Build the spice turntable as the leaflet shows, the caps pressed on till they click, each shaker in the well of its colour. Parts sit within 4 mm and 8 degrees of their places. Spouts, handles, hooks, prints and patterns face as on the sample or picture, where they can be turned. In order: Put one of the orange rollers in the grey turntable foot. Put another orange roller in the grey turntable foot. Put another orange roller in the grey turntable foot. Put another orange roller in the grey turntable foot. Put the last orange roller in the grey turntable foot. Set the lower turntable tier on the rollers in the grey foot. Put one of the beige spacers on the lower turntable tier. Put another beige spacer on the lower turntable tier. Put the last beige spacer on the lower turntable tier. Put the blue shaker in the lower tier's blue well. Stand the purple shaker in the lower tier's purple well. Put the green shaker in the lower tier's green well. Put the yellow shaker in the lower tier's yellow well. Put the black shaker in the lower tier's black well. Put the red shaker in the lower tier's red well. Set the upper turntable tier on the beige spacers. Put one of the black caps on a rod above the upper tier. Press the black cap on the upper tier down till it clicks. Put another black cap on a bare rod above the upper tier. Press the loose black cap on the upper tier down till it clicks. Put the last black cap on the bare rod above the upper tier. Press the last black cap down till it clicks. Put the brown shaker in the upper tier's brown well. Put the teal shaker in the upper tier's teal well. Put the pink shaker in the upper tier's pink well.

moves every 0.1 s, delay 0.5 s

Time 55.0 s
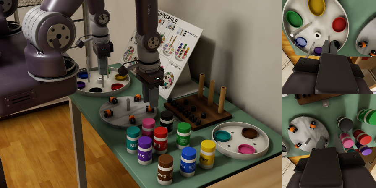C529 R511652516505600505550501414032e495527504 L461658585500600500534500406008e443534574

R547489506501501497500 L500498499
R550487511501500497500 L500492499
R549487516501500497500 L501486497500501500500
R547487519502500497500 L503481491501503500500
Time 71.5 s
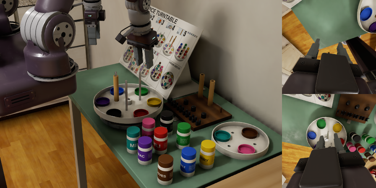C529 R507629544510599514580500440033e478514507 L454628596500600500492500400060e424513572

R552508502500506499500
R551508502500506499500
R548509502500506499500
R540510502500505499500
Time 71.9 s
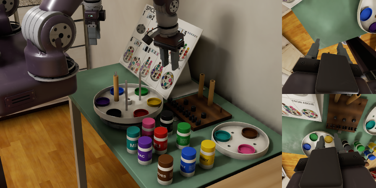C529 R529631545511599513575500433033e490522507 L454628596500600500492500400060e424513572

R530510501500504498500
R517508501
R507506501501501499500
R502504500
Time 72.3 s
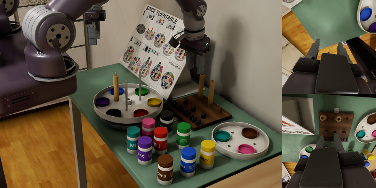C529 R552635546512599512568501427033e502535507 L454628596500600500492500400060e424513572

R500503500
R499501500
hold
hold
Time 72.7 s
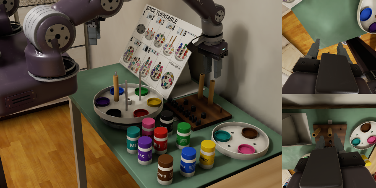C529 R566639547513599511564500423033e508547508 L455628596500600500492500400060e424513572

hold
R499509499499500499500
R499519499
R499524500
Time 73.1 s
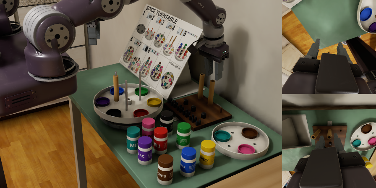C529 R567641547513598511564500423033e509549508 L454628596500600500492500400060e424513572

R499525500
R499521499
R499514499
R499506499
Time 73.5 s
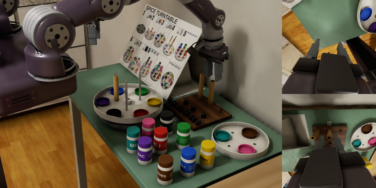C529 R566644547514598511564499423033e509550508 L454628596500600500492500400060e424513572

hold
hold
R499499500500500500467
hold
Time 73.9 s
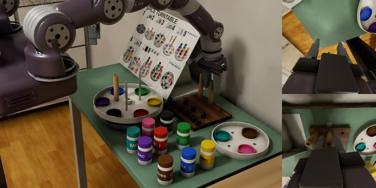C529 R566654547514598510564499423033e510558509 L455628596500600500492500400060e424513572

hold
hold
hold
hold
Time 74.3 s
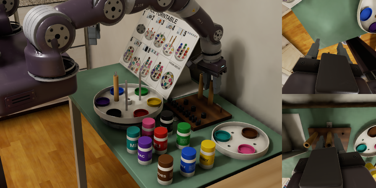C529 R566655547514598511564499423031e510559509 L454628596500600500492500400060e424513572

R499491499
R499482499
R499479499
R497481499
R490481499
R482479499500498500500
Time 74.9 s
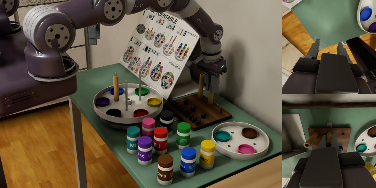C529 R566655547514598511564499423017e510560509 L454628596500600500492500400060e424513572

R470477498500497500500
R459475497500497501500
R452474497500497501500
R450475497500496501500
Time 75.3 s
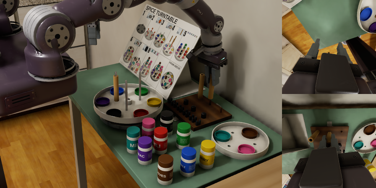C529 R566647547514598511564499423017e509553509 L454628596500600500492500400060e424513572

R449476496499496501500
R449477496499496501500
R450476497500496501500
R450476497500496501500
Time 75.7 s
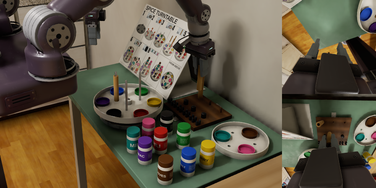C529 R552637546514598512567499426017e503538508 L454628596500600500492500400060e424513572

R450477497500496501500
R451478497500496501500
R456482497500497501500
R463488497499497501500
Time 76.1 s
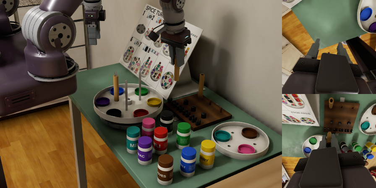C529 R530627545514598512571499430017e490521506 L454628596500600500492500400060e424513572

R475495498
R486501499500499501500
R494503500
R498502500
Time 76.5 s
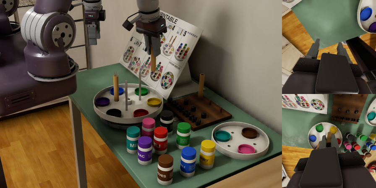C529 R510617543513598514575499434017e475509502 L454628596500600500492500400060e424513572

R499501499
hold
hold
hold
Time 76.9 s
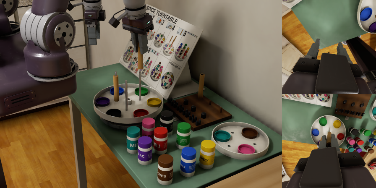C529 R501616543512598513576499435017e469505500 L454628597500600500492500400060e424513572

R500503499
R500508499
R500509500
R499509500
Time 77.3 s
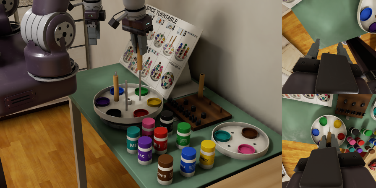C529 R500617543512598513576500435017e469506500 L454628596500600500492500400060e424513572

R499512499
R499517499
R499524499
R499531499
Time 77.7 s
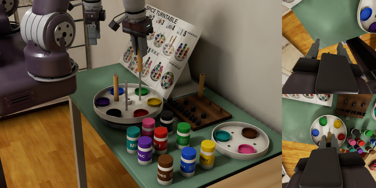C529 R501619543512598513576500435017e470507501 L454628596500600500492500400060e424513572

R500534499
R499534499
R499530499
R499524499
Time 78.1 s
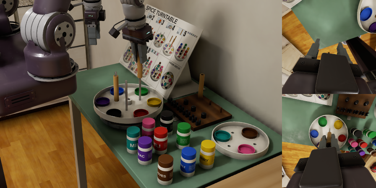C529 R500626543512598513576499435017e472510505 L454628596500600500492500400060e424513572

R499516499
R499509499
R500504499
R500502499
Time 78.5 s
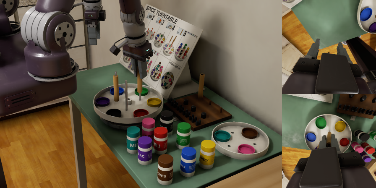C529 R501641543512598513576499435017e477519512 L454628597500600500492500400060e424513572

R499501499
hold
hold
R499499499500500500516
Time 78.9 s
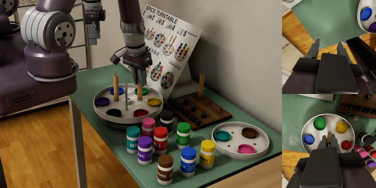C529 R501648543512598513576500435017e479526515 L454628596500600500492500400060e424513572

hold
hold
hold
R500498499
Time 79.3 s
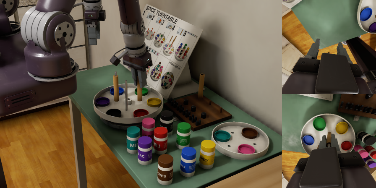C529 R501648543512598513576500435017e479527515 L454628597500600500492500400060e424513572

R500489499
R499480499e498482498 Le499500500
R499473499
R499471499
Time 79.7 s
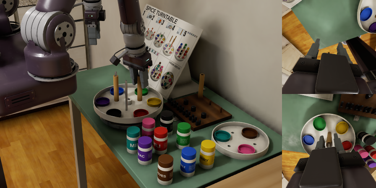C529 R501648543512598513576500435033e479527515 L454628596500600500492500400060e424513572

R500475499
R501480500
R509485502500501500500
R516489504500502500500
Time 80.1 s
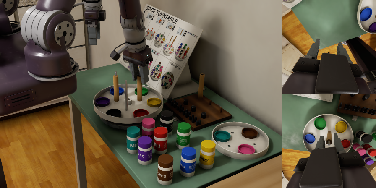C529 R501642543512598513576500435033e479523514 L454628597500600500492500400060e424513572

R518494505
R517499504500501500500
R523502506500502500500
R533503509500503500500
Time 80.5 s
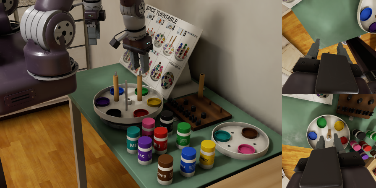C529 R501632543512598513576500435033e476515510 L454628596500600500492500400060e424513572

R543505512500504499500
R549506513500504499500
R551506514500504499500
R552506515501505499500
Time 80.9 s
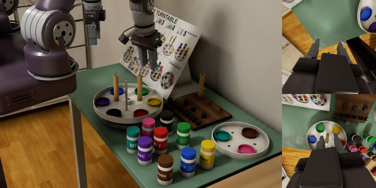C529 R509631545512598513575500433033e479515509 L454628597500600500492500400060e424513572

R552507515501505499500
R550508514500504499500
R543508512500504499500
R535509510500503499500
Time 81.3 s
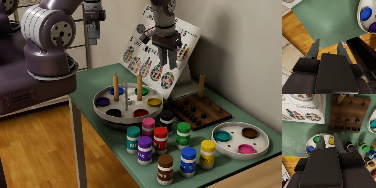C529 R528633551512599512571500429033e488523511 L454628597500600500492500400060e424513572

R522509506501502499500
R511508502501502499500
R504505501
R500502500
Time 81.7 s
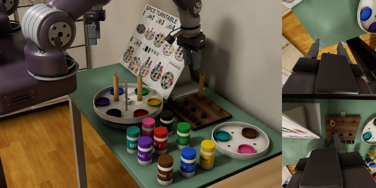C529 R550636558513599511566500425033e499538514 L454628596500600500492500400060e424513572

R499501500
hold
hold
hold
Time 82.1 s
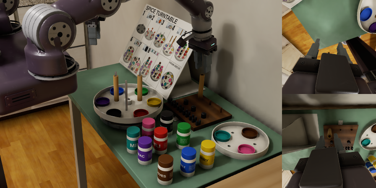C529 R559640560513599511563500423033e504550515 L454628596500600500492500400060e424513572

R499509499500499500500
R500519499
R500525499
R499525499
R498521499
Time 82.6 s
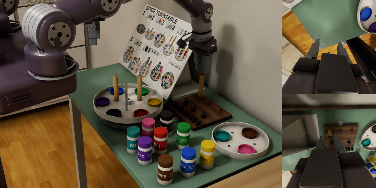C529 R559641560514598511563500423033e504551515 L454628596500600500492500400060e424513572

R499515499
R499507499
hold
hold
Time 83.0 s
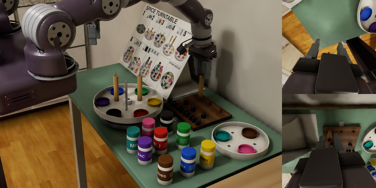C529 R559648560513599511564500423033e505557516 L454628596500600500492500400060e424513572

R499498499500500500467
hold
hold
hold
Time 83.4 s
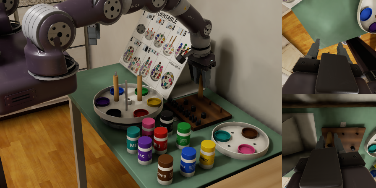C529 R559655560513599511564500423033e506562516 L454628596500600500492500400060e424513572

hold
hold
R499491500
R499483500
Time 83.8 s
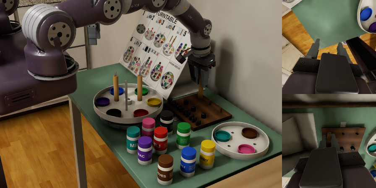C529 R559655560513599511564500423017e506562516 L454628596500600500492500400060e424513572

R499480499
R498481498500499500500
R492481495
R483480491500499500500
R471478486500498500500
R462477481500497500500
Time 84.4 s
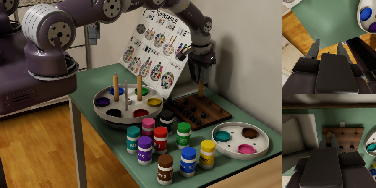C529 R559652560513599511564500423017e506559516 L454628596500600500492500400060e424513572

R456478477500497501500
R453479476499497501500
R453479476499497501500
R454479477499497501500
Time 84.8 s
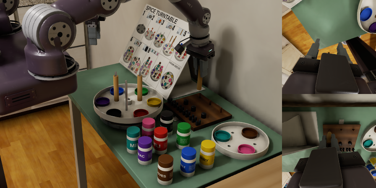C529 R556644559514598511565500424017e503549515 L455629596500600500492500400060e424513572

R454480477500497501500
R453480476500496501500
R453480476499496501500
R454479476499497501500
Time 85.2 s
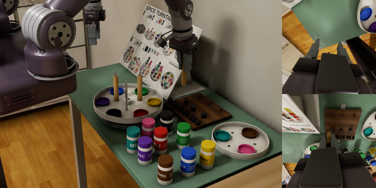C529 R538635550514598513568500427017e494528510 L454628596500600500492500400060e424513572

R454480477499497501500
R455481478499497501500
R460485480499497501500
R466490483
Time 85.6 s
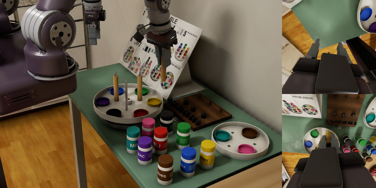C529 R519626540513598514572500430017e482514503 L454628596500600500492500400060e424513572

R477497488500499501500
R487502494500499501500
R495503498
R498503499
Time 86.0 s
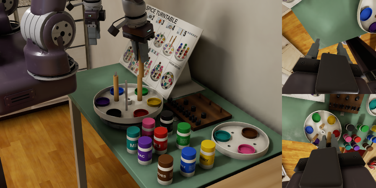C529 R499618530513598514575499434017e468503494 L454628596500600500492500400060e424513572

hold
hold
hold
R500504499
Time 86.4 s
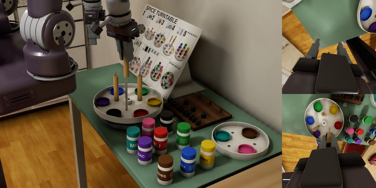C529 R489616525512598514576500435017e462499489 L454628596500600500492500400060e424513572

R500508499
R500509499
R499509499
R499512499
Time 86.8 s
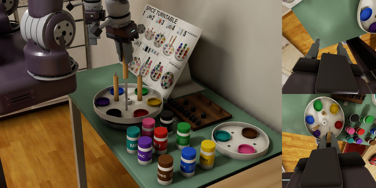C529 R489617525511598513576500435017e462500490 L454628596500600500492500400060e424513572

R499515499
R499523499
R499531499
R499535499
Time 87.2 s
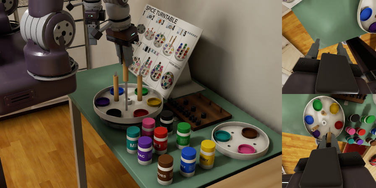C529 R489620525511598513576500435017e464501492 L454628597500600500492500400060e424513572

R499534499
R499530498e495533496 Le501500500
R498525498
R499518499
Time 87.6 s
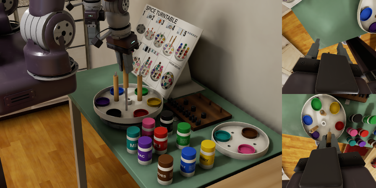C529 R489627525511598513576500435017e468506497 L454628596500600500492500400060e424513572

R500511500
R500505500
R499502499
hold
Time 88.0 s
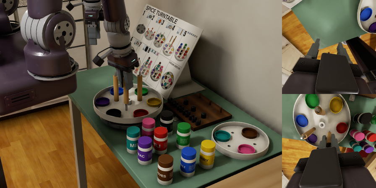C529 R489642525511598513576500435017e469520499 L454628596500600500492500400060e424513572

hold
hold
hold
R500499500500500500516
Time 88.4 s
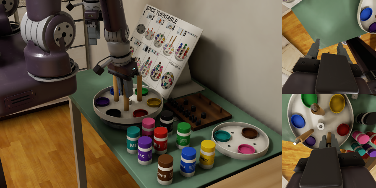C529 R489648525511598513576500435017e469526499 L454628597500600500492500400060e424513572

hold
hold
R499500499
R499498499
R499489499
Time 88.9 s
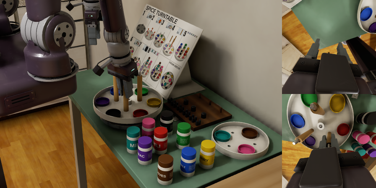C529 R489649525512598513576500435017e468526499 L454628596500600500492500400060e424513572

R499480499
R499473499
R500471499500500500522
R500475499
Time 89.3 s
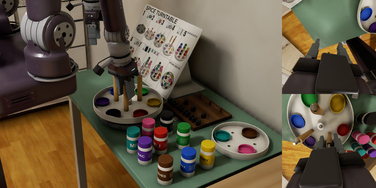C529 R489649525511598513576500435033e469526499 L454628596500600500492500400060e424513572

R501481498
R505486490499500500500e501489491
R510490483e503492486
R511494481499500501500e505496487
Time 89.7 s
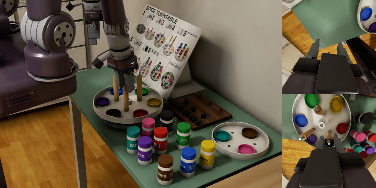C529 R489641525512598513576500435033e468519498 L454628596500600500492500400060e424513572

R511498482e507499491
R513502479499500501500
R516505474498500501500
R522507465498500501500
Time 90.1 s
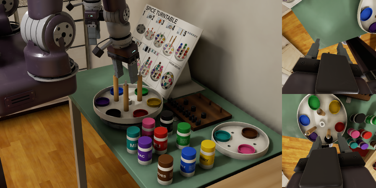C529 R490632523512598513576500436055e468511496 L454629597500600500492500400060e424513572

R527510458498500501500
R529512454497500502500
R529512453496500502500
R529512453496500501500
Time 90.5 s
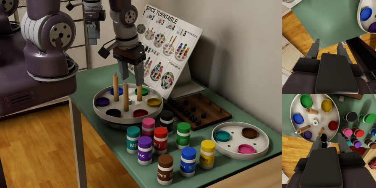C529 R495631515510599512576500435055e470510490 L454628596500600500492500400060e424513572

R528513454497500501500
R528513454497500501500
R528513454496500501500
R528513454496500501500
